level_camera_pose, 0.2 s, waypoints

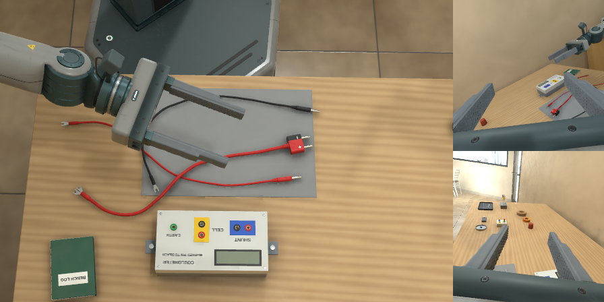R 25 984 423, 94 16 -29, -30 2 -95, 73. L 329 896 724, -48 7 -87, -86 16 49, 128. Camera 1997, 2 93 38, 100 -2 0
R506746356594516471470502405073 L582724431452507413414516549128

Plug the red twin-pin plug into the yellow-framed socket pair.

R511753359596521482482501402068
